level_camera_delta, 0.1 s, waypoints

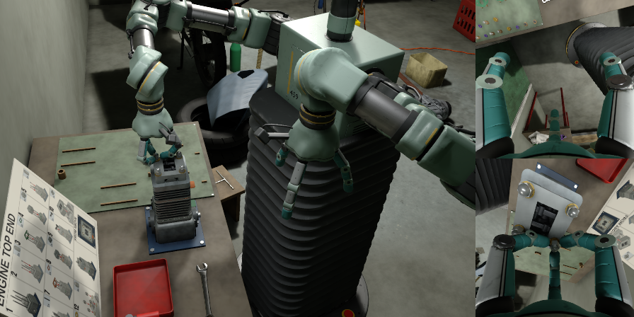R -183 738 894, 0 100 0, -99 0 -10, 19, tips 0 -18 133, 15 9 132, -15 9 132. L 146 585 639, 0 100 0, -51 0 86, 142, tips 0 82 147, 71 -41 147, -71 -41 147. Base. Camera 971, 2 63 77, 100 -3 0

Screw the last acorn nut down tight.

R500500500500505500493t500504500i497498501m504498501 L500500500500500500500 B500500500
